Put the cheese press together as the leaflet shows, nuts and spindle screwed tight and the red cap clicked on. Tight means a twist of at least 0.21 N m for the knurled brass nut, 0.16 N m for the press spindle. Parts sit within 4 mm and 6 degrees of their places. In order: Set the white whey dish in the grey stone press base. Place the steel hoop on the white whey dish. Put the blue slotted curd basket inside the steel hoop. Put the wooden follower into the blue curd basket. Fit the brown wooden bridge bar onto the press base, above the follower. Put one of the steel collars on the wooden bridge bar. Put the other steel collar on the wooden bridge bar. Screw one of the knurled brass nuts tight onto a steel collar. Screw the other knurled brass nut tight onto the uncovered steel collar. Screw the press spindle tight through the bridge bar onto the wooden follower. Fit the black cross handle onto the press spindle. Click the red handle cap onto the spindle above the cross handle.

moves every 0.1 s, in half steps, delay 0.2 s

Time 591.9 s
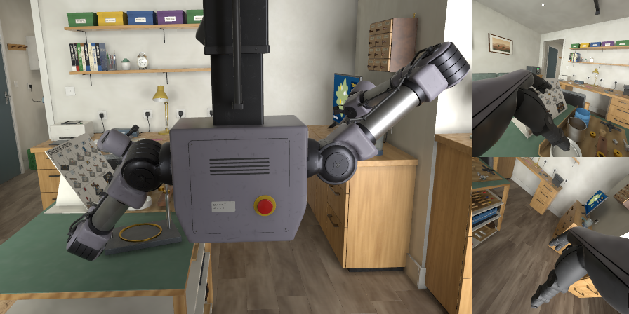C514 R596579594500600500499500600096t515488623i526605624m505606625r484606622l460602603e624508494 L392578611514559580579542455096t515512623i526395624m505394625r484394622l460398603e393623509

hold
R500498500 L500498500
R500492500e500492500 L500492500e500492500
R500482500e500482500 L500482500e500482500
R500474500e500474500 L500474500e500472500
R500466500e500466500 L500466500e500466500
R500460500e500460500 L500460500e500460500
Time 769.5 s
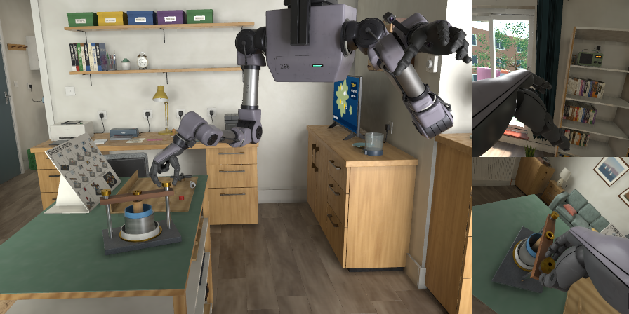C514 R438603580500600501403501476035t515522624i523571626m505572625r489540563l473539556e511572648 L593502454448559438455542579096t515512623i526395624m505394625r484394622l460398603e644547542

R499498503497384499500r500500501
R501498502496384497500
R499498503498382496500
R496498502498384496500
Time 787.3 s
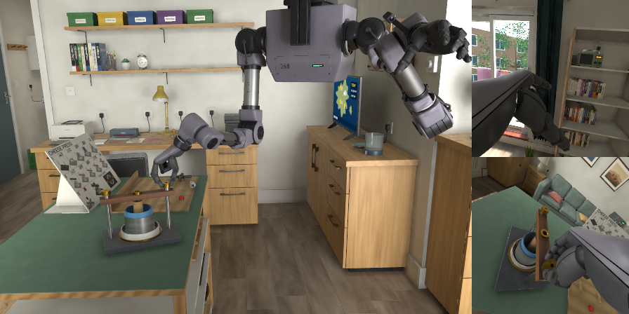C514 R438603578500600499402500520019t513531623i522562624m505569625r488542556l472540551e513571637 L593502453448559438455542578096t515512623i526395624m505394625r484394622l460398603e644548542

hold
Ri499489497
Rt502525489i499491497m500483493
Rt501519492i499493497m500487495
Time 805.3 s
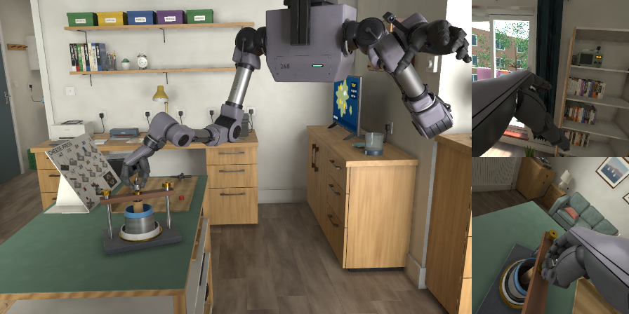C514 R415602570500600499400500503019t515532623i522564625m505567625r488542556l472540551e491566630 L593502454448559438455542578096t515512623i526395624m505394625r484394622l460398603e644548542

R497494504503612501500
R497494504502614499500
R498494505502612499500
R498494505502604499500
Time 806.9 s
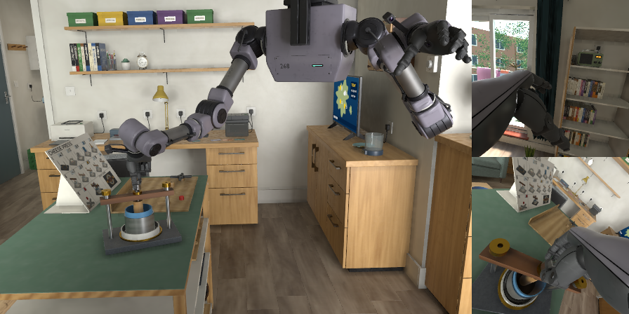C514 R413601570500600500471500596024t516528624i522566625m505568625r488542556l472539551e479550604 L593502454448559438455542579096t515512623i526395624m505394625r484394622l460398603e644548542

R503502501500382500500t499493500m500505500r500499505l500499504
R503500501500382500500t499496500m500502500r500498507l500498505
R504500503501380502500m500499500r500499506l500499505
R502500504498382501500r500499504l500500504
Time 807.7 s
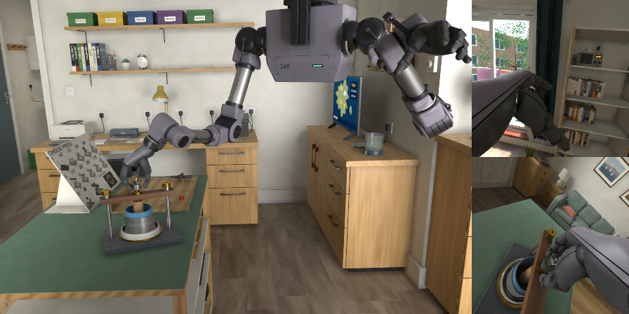C514 R415602571500600501403500475035t515521624i523572625m505572625r489540565l473538559e490567637 L593502454448559438455542579096t515512623i526395624m505394625r484394622l460398603e644547542

R499498503499378498500
R499498503497380499500
R497498504496380497500
R496496502498384496500
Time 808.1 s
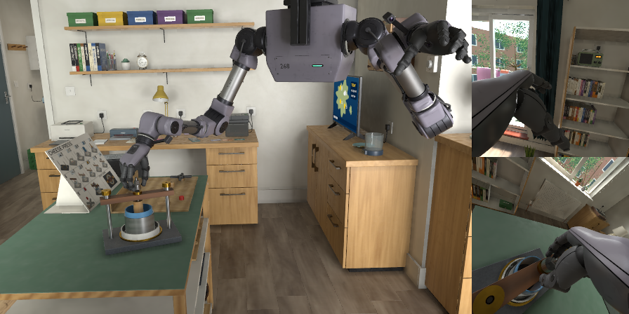C514 R415602572499600502453501412035t515521624i523572625m505572625r489540566l473538559e477563655 L593502454448559438455542579096t515512623i526395624m505394625r484394622l460398603e644548542

R496496500498382496500i500498500m500498500
R496496500498382496500t500504501i499495500m500495500
R496496500498388496500t500507501i499492500m500492500
R499494498498422496500t500510500i500499500m500499500
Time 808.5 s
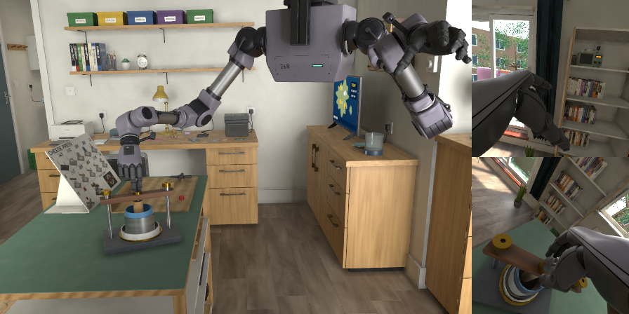C514 R414602572499600501532501405034t515521624i523571625m505571625r489540566l473538559e462553654 L593502454448559438455542579096t515512623i526395624m505394625r484394622l460398603e644548542

R503496501499464498500t500503499i500497499m500498499
Rt501510496i500494498m500494497r500500498l500500499
R500500500500508500500t503521492i499487496m500487495r500500497l500500497
R498502501500548500500t503525490i499486496m500485494r500500497
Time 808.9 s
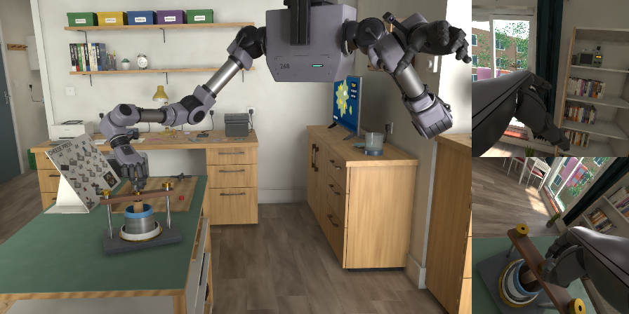C514 R414602572499600500571500430024t515529624i522568625m505569626r489540566l473538559e457548638 L593502454448559438455542578096t515512623i526395624m505394625r484394622l460398603e644548542

R500500500500590500500t502517494i499491497m500490496r500500497l500500498
R500500500500612500500t501518494i499490497m500489496r500500497l500500498
R502500499498618501500t502521492i499488496m500487495r500500497l500500498
R502500499498618501500t502524490i499486495m500486494r500500497l500500498
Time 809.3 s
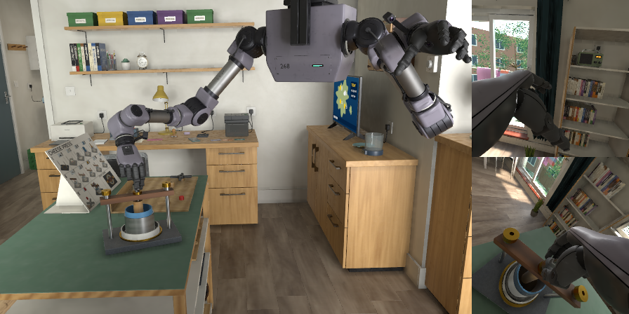C514 R415602572500600501537501407020t515531623i522566625m505567625r489540562l473538556e459551647 L593502454448559438455542579096t515512623i526395624m505394625r484394622l460398603e644547542

R499500498498618501500t503526489i499485495m500485493r500501497l500501498
R499500498499616503500l500501498
R499500498499618503500m500485494r500501498l500501498
R497500499501620502500
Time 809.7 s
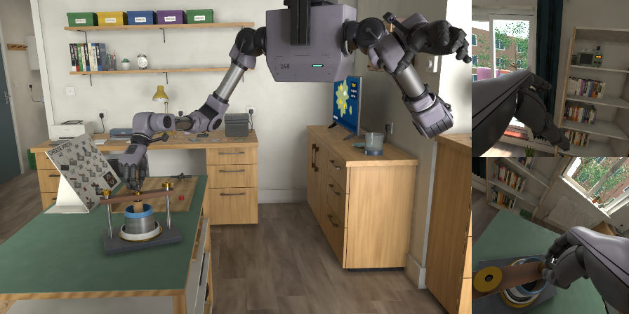C514 R415602571501600500457501410019t515532623i522565624m505567625r488541558l473539553e471559658 L593502454448559438455542579096t515512623i526395624m505394625r484394622l460398603e644548542

R497500499501620502500
R497500499504616503500r500502499l500501499
R496500500504616503500
R496500500503616501500
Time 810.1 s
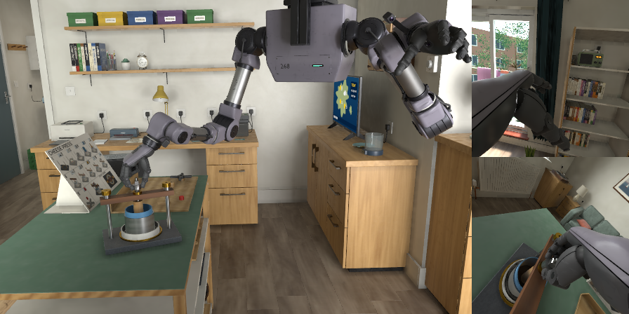C514 R415602571501600499404501471019t516532623i522565624m505567625r488542556l472539551e487567644 L593502454448559438455542578096t515512623i526395624m505394625r484394622l460398603e644548542

R496500502503618501500
R496500502503618501500
R496500502503618501500
R497500504501616502500
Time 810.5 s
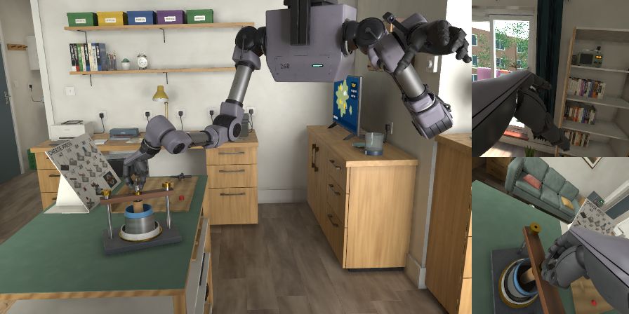C514 R414602570501600500414501551019t516531623i522565624m505566625r488543556l472540551e490564623 L593502454448559438454542578096t515512623i526395624m505394625r484394622l460398603e644548542

R497500504501610502500
R498498505502574499500
R500498504502530499500
hold
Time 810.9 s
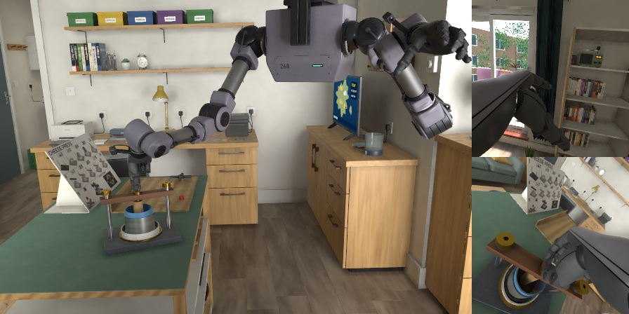C514 R414602570500600500475500597019t515531623i522565624m505566625r488543556l472540551e480551604 L593502454448559438455542578096t515512623i526395624m505394625r484394622l460398603e644548542

hold
R501498502500496500500t501521492i499490497m500490496
R501500502500494500500t500507498i500497499m500497499
R501500502500494500500t500499500i500501500m500501500
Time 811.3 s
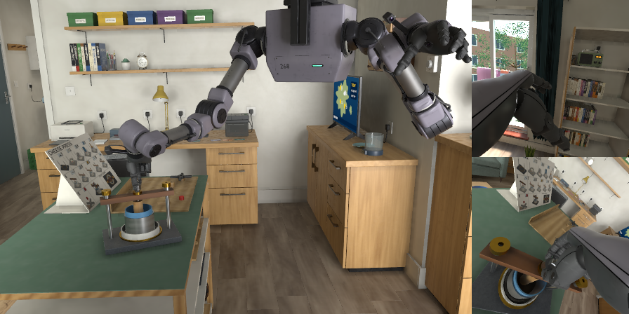C514 R414602571500600500480500598019t515530623i522564624m505566625r488543556l472540551e478548602 L593502454448559438455542579096t515512623i526395624m505394625r484394622l460398603e644548542

R501500502500486500500
R502500499500450500500i500501500m500501500
R504502498500410500500t500500499i500501500m500501500
R504502500500388500500t500498500i500503500m500503500
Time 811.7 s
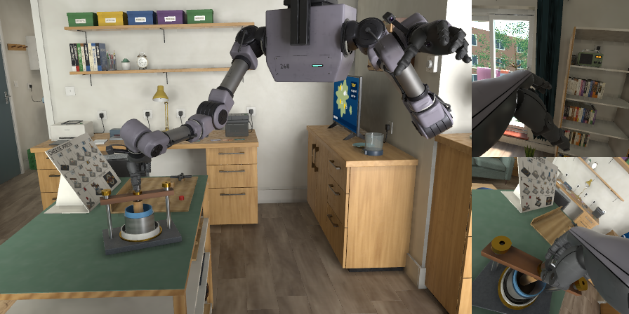C514 R414602571500600500466500594024t516528623i522566625m505567625r488543556l472540551e480551604 L593502454448559438455542579096t515512623i526395624m505394625r484394622l460398603e644548542

R503502501500382500500t499494500i500505500m500505500r500499503l500499502
R503500501500382500500t499494501i500505500m500504500r500497506l500499504
R504500503500382500500t500496501i500503501m500501500r500497507l500499504
R502498504498382501500t500499501r500499506l500499505
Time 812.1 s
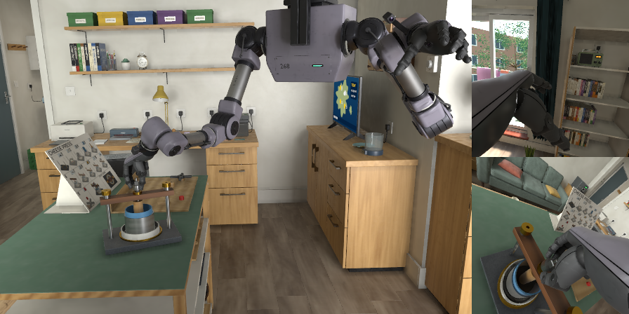C514 R414602571501600501414500552031t515524623i523570625m505571625r488542557l472539552e488561617 L593502454448559438455542579096t515512623i526395624m505394625r484394622l460398603e644548542

R501498502498382501500r500500504l500499504
R501498502498380501500l500499504
R501498502497380499500
R501496502496384500500m500501500r500500501
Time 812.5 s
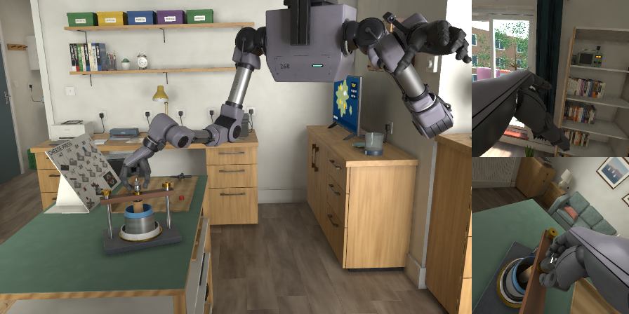C514 R415603571500600502404501472035t515522624i523572626m505571625r489540565l473538558e490567638 L593502454448559438455542579096t515512623i526395624m505394625r484394622l460398603e644547542

R501496502496380500500
R501496502497384499500
R498496501497382499500
R496496502496382497500
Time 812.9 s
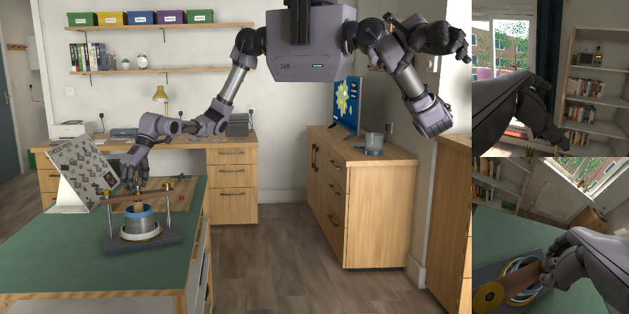C514 R415603572499600501454501411035t515522624i523572626m505572625r489540566l473538560e477563656 L593502454448559438455542579096t515512623i526395624m505394625r484394622l460398603e644547542

R496496500496384497500t500502500i500498500m500499500
R497494499498384496500t500505500i499494500m500495500
R499496498499390498500t500508500m500492500
R499496498497424499500t500505500i500499500m500501500
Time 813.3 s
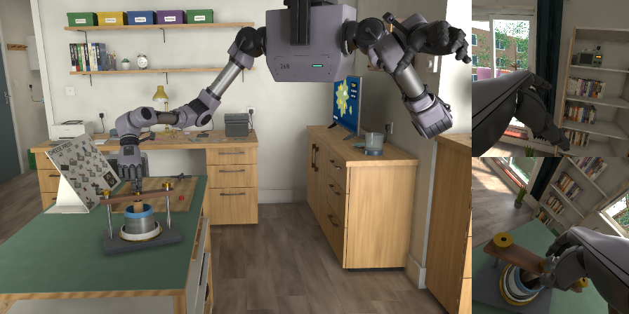C514 R414603573499600501542501409031t515524624i523570626m505571625r489540566l473538560e459551649 L593502454448559438455542578096t515512623i526395624m505394625r484394622l460398603e644548542

R500498500499462498500t500504500
Rt500500499i500497500m500499500
R501500497500508500500t501512496i499490498m500490498r500500499l500500499
R501500497500548500500t502524491i499484495m500484495r500500497l500500497
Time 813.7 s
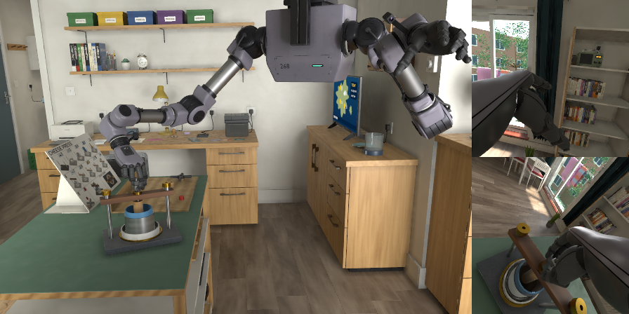C514 R414602573500600500571500430025t515529624i522569626m505571625r489540566l473538560e457548638 L593502454448559438455542578096t515512623i526395624m505394625r484394622l460398603e644548542

R500500500501590502500t503532486i499482493m500483493
R500500500501612502500i499483494r500500497l500500498
R502500499498620501500r500500497l500500498
R499500498498620501500l500500498
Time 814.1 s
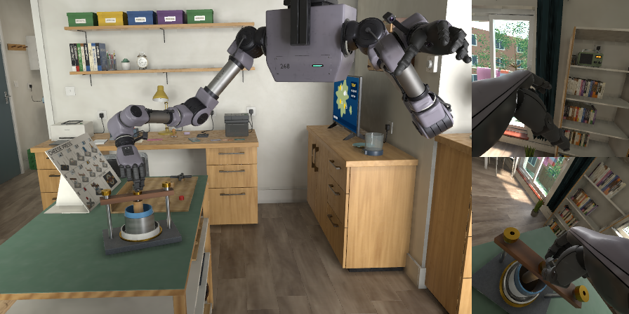C514 R415602572500600501538501407019t515532623i522565625m505567625r489540563l473538557e459551647 L593502454448559438455542579096t515512623i526395624m505394625r484394622l460398603e644548542

R499500498499618503500r500500497l500500498
R499500498499620503500
R497500499499618503500r500501497l500501498
R497500499499618503500
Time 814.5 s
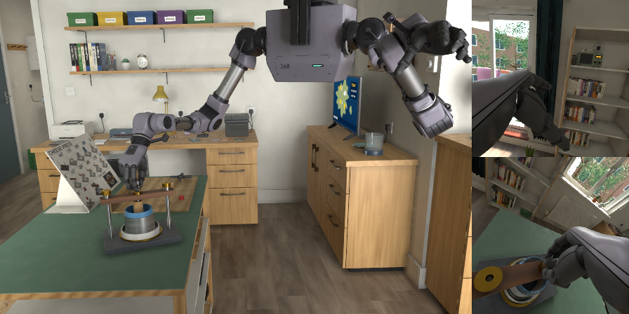C514 R415602571501600500448501415019t515532623i522565625m505567625r489540559l473538554e476562657 L593502454448559438455542579096t515512623i526395624m505394625r484394622l460398603e644548542

R497500499502616504500
R496500500504616503500t504530486r500501498l500501498
R496500500503620501500
R494500501503618501500
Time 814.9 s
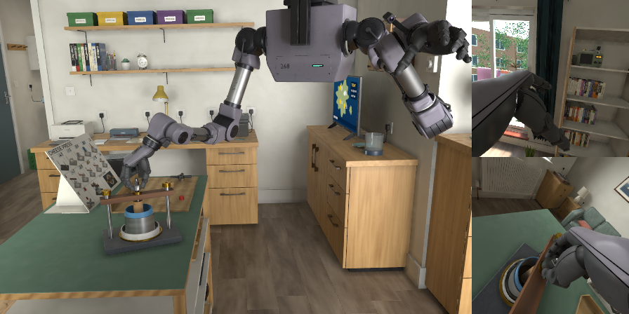C514 R415603571501600499402501480019t515532623i522565625m505567625r488542557l473539552e490568639 L593502454448559438455542578096t515512623i526395624m505394625r484394622l460398603e644548542

R495500503503616501500
R495500503503618501500
R495500504503618501500
R495500504503616501500
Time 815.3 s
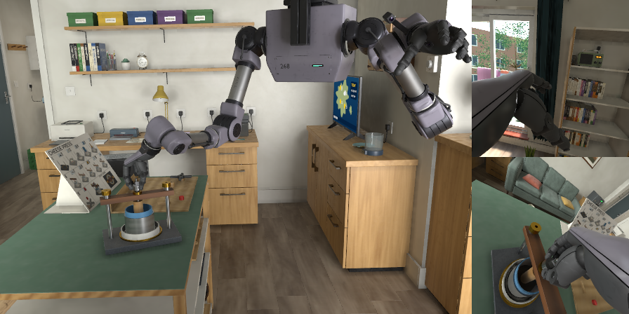C514 R414603570501600499414501551019t515532623i522565625m505567625r488542556l472539551e490564623 L593502454448559438454542578096t515512623i526395624m505394625r484394622l460398603e644548542

R498498505503610501500
R498498505502572499500
hold
hold
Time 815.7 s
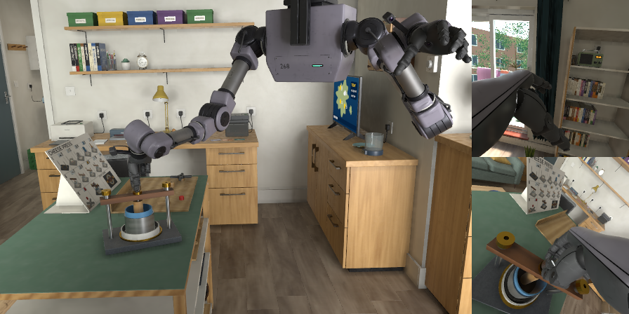C514 R414603570500600500478500598019t515531623i522565625m505566625r488542556l472539551e478548602 L593502454448559438455542578096t515512623i526395624m505394625r484394622l460398603e644548542

R500498504500500500500
hold
hold
Rt503525491i499488497m500489496r500501500l500501500
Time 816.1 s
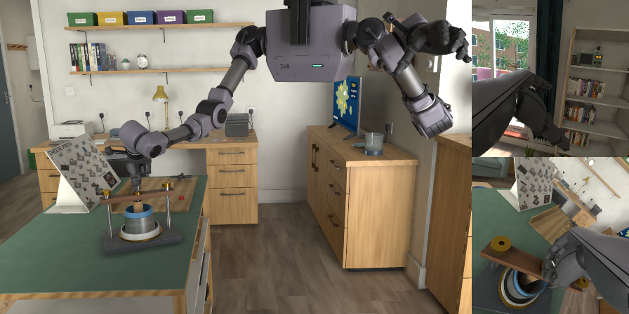C514 R414603570500600500480500598019t515531623i522565625m505566625r488542556l472539551e478547601 L593502454448559438455542578096t515512623i526395624m505394625r484394622l460398603e644548542

R500498504499496498500t501509498i500496499m500496499r500501500
R500500504499494498500t500499500i500501500m500501500r500499500l500499500
R501500502500486500500r500499500l500499500
R502502499500450500500i500501500
R502502499499410498500t500501499i500501500m500501500
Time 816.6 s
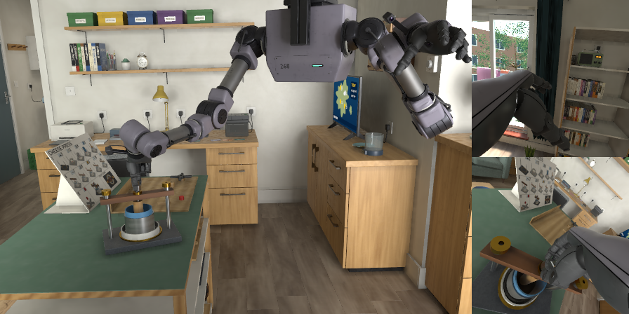C514 R414602571500600500478500598023t516528624i522565625m505567625r488542556l472539551e478548602 L593502454448559438455542579096t515512623i526395624m505394625r484394622l460398603e644548542

R504504503499388498500t499499500i500503500m500503500
R503502501500384500500t499494500i501506500m500506500r500499503l500499502
R503502501500380500500t499493500i500505500m500504500r500499505l500499504
R503500501498382501500i500502500m500501500r500499507l500499505
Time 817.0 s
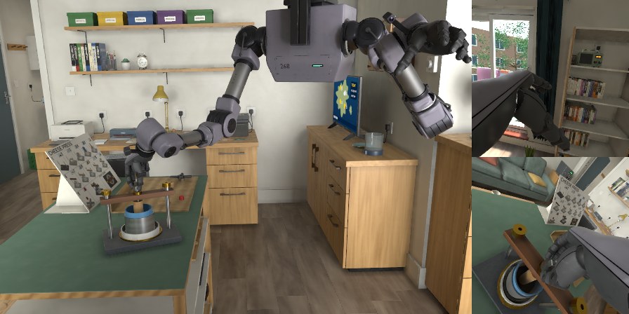C514 R414603571501600500426500568027t515527624i522568625m505569625r488542556l472539551e486558612 L593502454448559438455542579096t515512623i526395624m505394625r484394622l460398603e644548542

R501498502498382501500t500499500r500499506l500499505
R503498501497382499500r500499505l500499504
R501498502497382499500
R501498502497380499500
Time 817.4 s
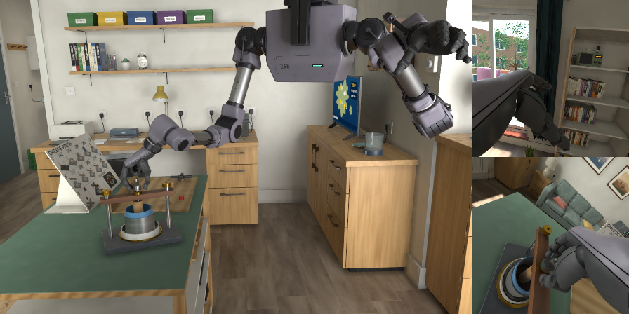C514 R415603571500600502400500493035t515521624i523572625m505572625r489540564l473538557e491567633 L593502454448559438455542579096t515512623i526395624m505394625r484394622l460398603e644547542

R501496502496380500500
R500496500496382500500
R500496500497384499500
R498496501496382497500
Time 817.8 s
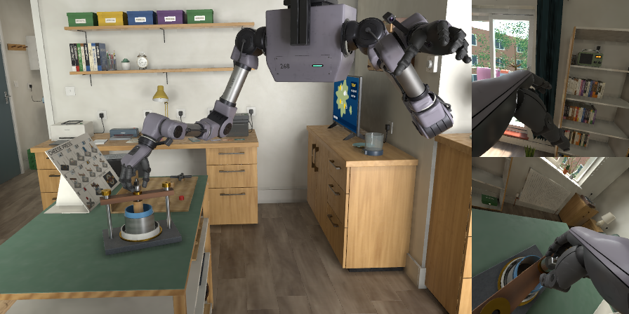C514 R415603572500600501437501422035t515522624i523571625m505572625r489540566l473537559e481565652 L593502454448559438455542579096t515512623i526395624m505394625r484394622l460398603e644547542

R498494501496382497500l500500501
R496494500496384497500i500498500m500499500
R497496499496382497500t500504500i500495500m500495500
R496496497498388496500t500508500m500500501
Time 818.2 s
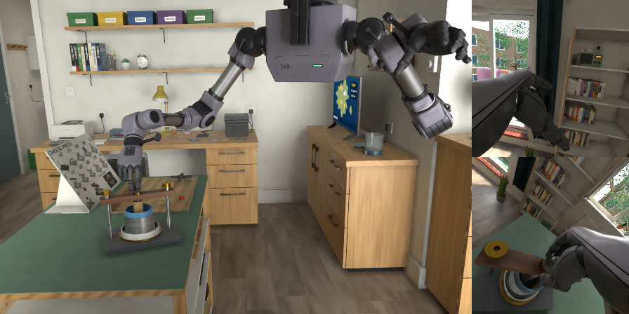C514 R414603573499600501513502401035t515522624i523572625m505572625r489540566l473537559e465555657 L593502454448559438455542579096t515512623i526395624m505394625r484394622l460398603e644548542

R501494497498422496500t500510501i500499500m500501500
R504496498499462498500t501504499i500495499m500496498l500500499
R501498502t502516495i499487497m500486496r500500498l500500498
R499500498500508500500t503525489i499482495m500482494r500500497l500500497
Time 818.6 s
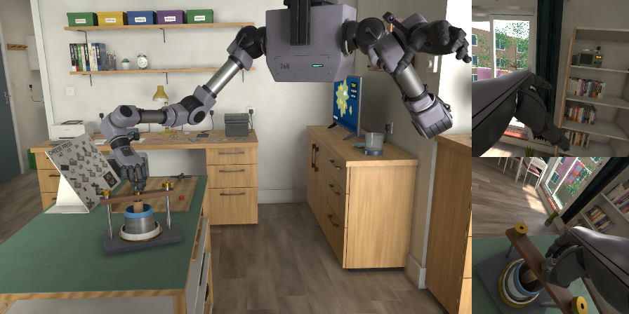C514 R414603572500600500570500428025t515530625i522569626m505571625r489540566l473537560e457548638 L593502454448559438454542578096t515512623i526395624m505394625r484394622l460398603e644548542

R497500499500548500500t503526489r500500497
R500500500501590502500t503528488i499485495m500484494r500500497l500500497
R500500500499614503500t503528488i499484495r500500497
R500500500498618501500r500500497l500500498
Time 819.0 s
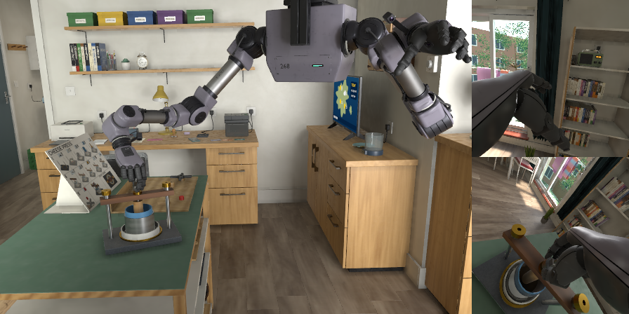C514 R415603572500600501546501411019t516532623i522565625m505567625r489540562l473537556e459551647 L593502454448559438455542579096t515512623i526395624m505394625r484394622l460398603e644547542

R499500498498616501500r500501497l500501498
R499500498499618503500
R499500498499620503500
R497500499499620503500t502528487i499483494r500501498l500501498
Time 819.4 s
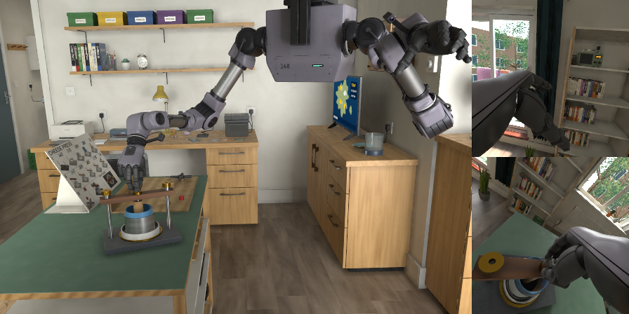C514 R415603572501600501477501403019t516532623i522565625m505567625r488540558l473538554e467556658 L593502454448559438455542579096t515512623i526395624m505394625r484394622l460398603e644547542

R497500499501618502500
R497500499502618504500
R496500500502618504500r500501499l500501499
R496500502504616503500
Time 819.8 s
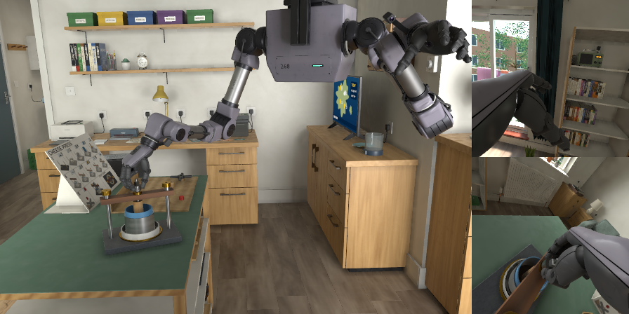C514 R415603571501600499412501452019t516532623i522565625m505567625r488542556l473539552e484566649 L593502454448559438455542578096t515512623i526395624m505394625r484394622l460398603e644548542

R496500502503616501500
R496500502503618501500
R497500504503618501500t501529488i499484495
R497500504503616501500
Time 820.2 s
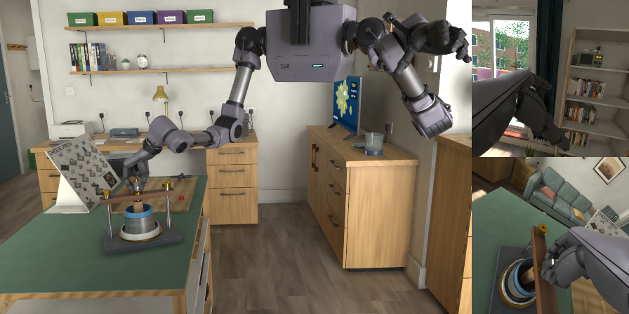C514 R414603570500600499405501532019t516531623i522564625m505566625r488543556l472540551e491566628 L593502454448559438454542578096t515512623i526395624m505394625r484394622l460398603e644548542

R497500504500618500500
R498498505500610500500
R500498504502570499500
R502498504502528499500
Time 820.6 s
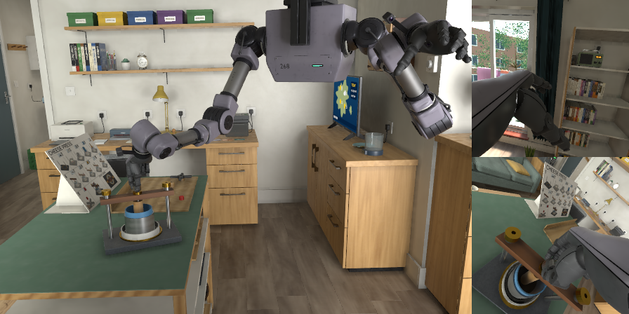C514 R414603570499600499460500592019t515531623i522564625m505566625r488543556l472540551e483555608 L593502454448559438455542578096t515512623i526395624m505394625r484394622l460398603e644548542

hold
Rt502529488i499487495
Rt501522492i499490496m500489495
R502500504499498498500t500508498i500496499m500496499
R501500502499496498500t500499500i500500501m500501500
R503500501500494500500i500501500
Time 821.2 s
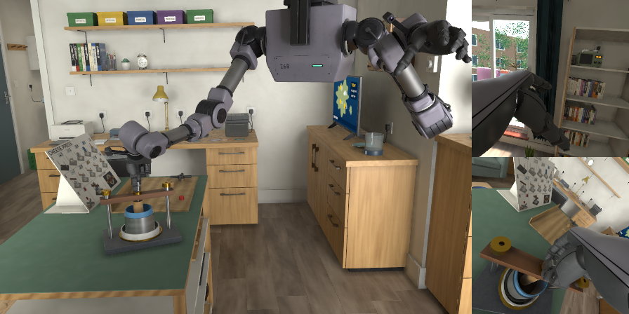C514 R413603571499600500480500598019t515530623i522564625m505566625r488543556l472540551e478547601 L593502454448559438455542579096t515512623i526395624m505394625r484394622l460398603e644548542

R503500501500486500500m500501500
R502502499499450498500t500501500i500501500m500501500
R502502499499410498500t500498500i500503500m500503500
R504502500500388500500t500494500i501506500m500506500r500499503l500499502
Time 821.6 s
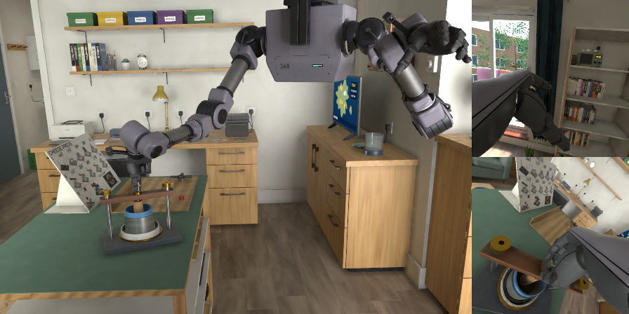C514 R414603571500600501476499597023t515527624i522565625m505567625r488543556l472540551e478548602 L593502454448559438455542579096t515512623i526395624m505394625r484394622l460398603e644548542

R504502500498384501500t499493500m500505500r500498506l500499504
R503500501498382501500t500496500m500502500r500498506l500499504
R504500503498380501500t500499500r500499506l500499505
R501498502498382501500m500499500r500500504l500499504
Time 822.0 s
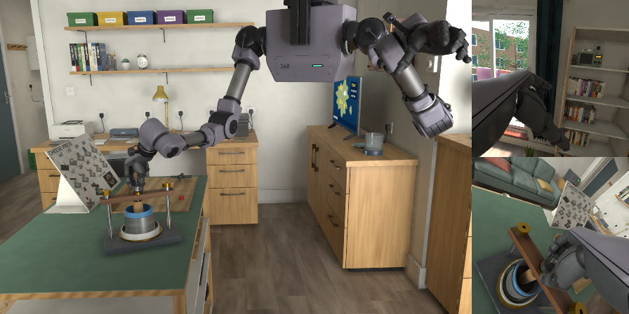C514 R414603571501600500414500551035t515521624i523571625m505573625r489541560l473539554e490564622 L593502454448559438455542579096t515512623i526395624m505394625r484394622l460398603e644547542

R500498500498382501500r500500503l500499503
R501498502498384501500l500500502
R501498502497382499500l500500501
R501496502497382499500
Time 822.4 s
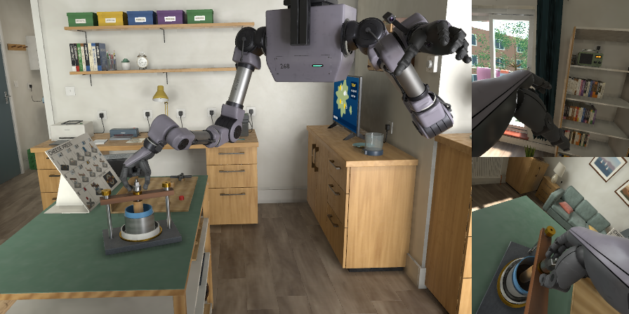C514 R415603571500600501402501483035t515521624i523572625m505572625r489540565l473538558e490567638 L593502454448559438455542579096t515512623i526395624m505394625r484394622l460398603e644547542

R499496503497380499500
R500496500496384497500
R498496501496384497500
R496496502496384497500
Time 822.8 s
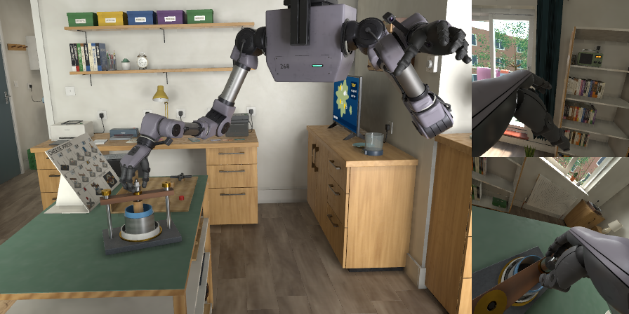C514 R415603572500600502446501416035t515521624i523572625m505572625r489540566l473538559e477563656 L593502454448559438455542579096t515512623i526395624m505394625r484394622l460398603e644547542

R496496502496384497500t500501500i500498500m500499500
R497496499496384497500t500505500i500495500m500495500
R496496497496388497500t500508500i499494500
R499496498499426498500t500510500i500499500m500501500
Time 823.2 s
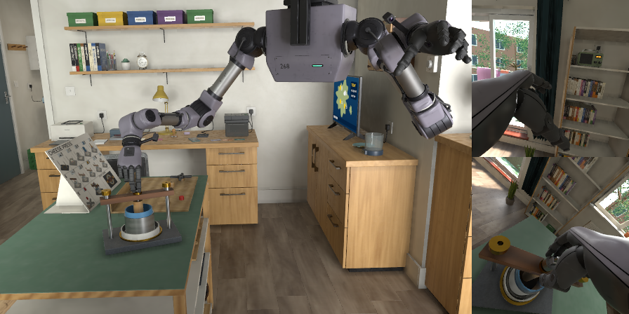C514 R414604573499600501523502403035t515521624i523571625m505572625r489540566l473538559e462553653 L593502454448559438455542579096t515512623i526395624m505394625r484394622l460398603e644548542

R502496499499462498500t501505499i500496499m500497499
Rt502513495i499491497m500492496r500500497l500500498
R500500500500508500500t502517493i499488496m500488495
R499500498501548502500i499491497m500490496r500500497l500500497
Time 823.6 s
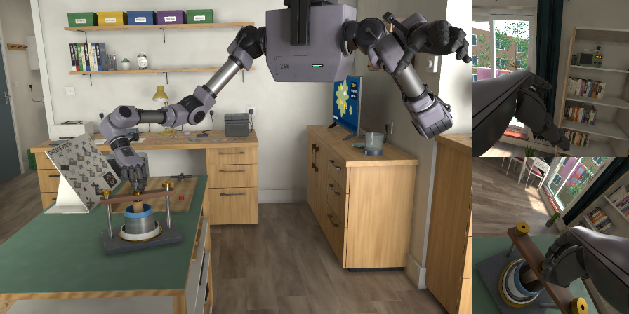C514 R414603572500600499571500430023t515530624i522567625m505569625r489540566l473538559e457548637 L593502454448559438455542578096t515512623i526395624m505394625r484394622l460398603e644548542

R500498500501590502500t501519494i499489498m500488497r500500497
R500498500500612500500t501521492i499487497m500487496l500500498
R499498498498618501500t502524491i499485496m500485495r500500497l500500498
R499500498498620501500t503527488i499484494m500483493r500501497l500500498
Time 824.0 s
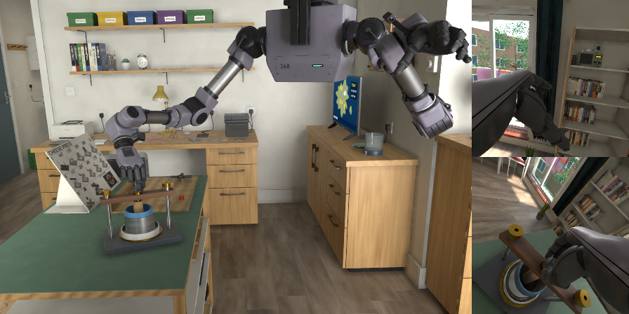C514 R415603572500600501546501411020t516532623i522566625m505568624r489540562l473538556e459551647 L593502454448559438455542579096t515512623i526395624m505394625r484394622l460398603e644547542

R499500498499618503500l500501498
R497500499499618503500t503528488i499485495m500484494r500501498l500501498
R497498499500616504500r500501498l500501498
R497498499502618504500
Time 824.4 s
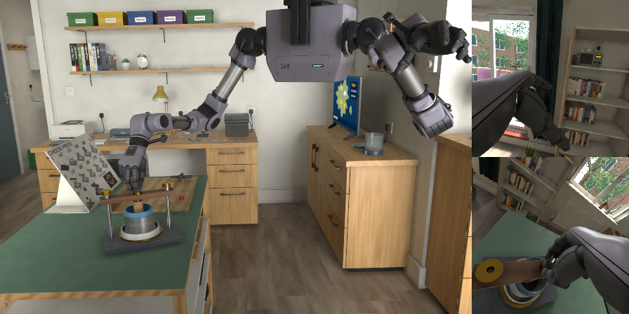C514 R415603572501600501466501406019t516532623i522565625m505567625r488541558l473538554e472559658 L593502454448559438455542579096t515512623i526395624m505394625r484394622l460398603e644548542

R496500500501618502500
R496500500501616502500t502527488r500501499l500501499
R496500502504616503500
R496500502503618501500
